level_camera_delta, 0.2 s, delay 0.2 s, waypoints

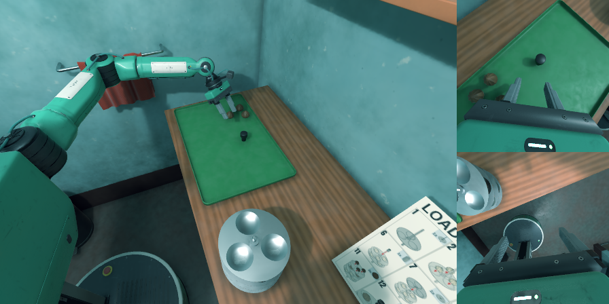R -62 404 -32, 0 100 0, 16 0 -99, 110. L -20 599 765, 42 85 -32, -59 -1 -81, 50. Base. Camera 706, -3 74 67, 100 4 0

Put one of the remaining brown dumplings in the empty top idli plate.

R500500499 L500520585500499500500 B500500500
